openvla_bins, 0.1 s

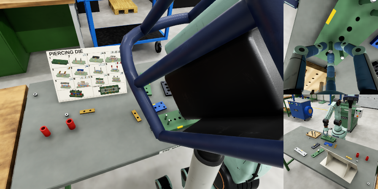R 245 112 863, -2 69 73, -38 -68 63, 20, tips 0 -18 146, 16 9 146, -16 9 146. Base. Camera 759, 3 -69 -73

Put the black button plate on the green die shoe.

130 119 120 128 129 129 38 128 128 128 128 128 128 128 128 128 128 128 128
